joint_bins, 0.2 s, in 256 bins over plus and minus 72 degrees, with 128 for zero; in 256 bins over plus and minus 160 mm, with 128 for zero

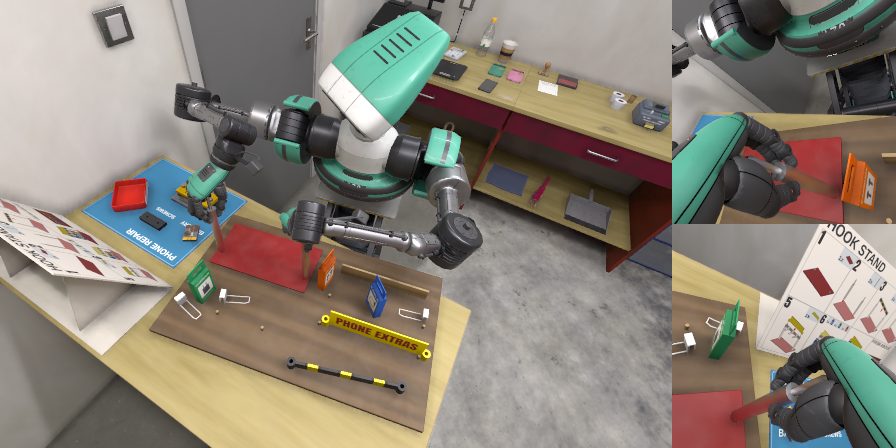R joints 145 83 -105 139 77 -102 84, 404 -297 167, 2 0 -100, 83 -56 1, 12, tips 15 34 124, 24 60 126, 6 61 125, -11 42 56, -22 42 51. L joints 106 13 -72 79 129 -102 -73, 409 -50 175, -1 0 -100, 87 50 0, 12, tips 15 -33 125, 24 -60 125, 6 -60 125, -10 -43 56, -22 -42 51. Torso joints 186. Base. Camera 869 113 808, -64 -14 -75, -30 95 8

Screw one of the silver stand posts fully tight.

128 128 128 128 128 128 128 36 127 117 131 130 136 131 129 135 131 128 128 128 128 128 128 128 128 128 128 128 128 128 37 127 138 131 129 122 130 128 123 130 128 128 128 128 128 128 128 128 128 128
